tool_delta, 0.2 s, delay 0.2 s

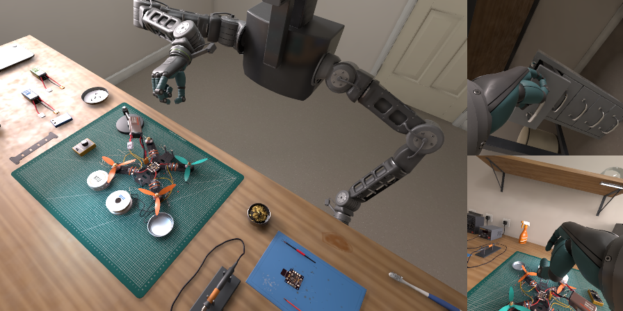R -147 484 555, 4 77 -63, -53 -52 -67, 10, tips 18 29 107, 18 65 108, 6 44 74, -10 40 66. L 432 1043 347, 5 85 -52, 68 35 64, 0, tips 33 -78 95, 28 -109 121, 5 -41 64, -10 -37 59. Base. Camera 1596, 4 78 62, 100 -5 0

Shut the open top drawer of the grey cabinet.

R500501501500500500499t500500500i500500500m500500500r500500500 L503445522501495488500t500500500i500494498m500500500r500500500
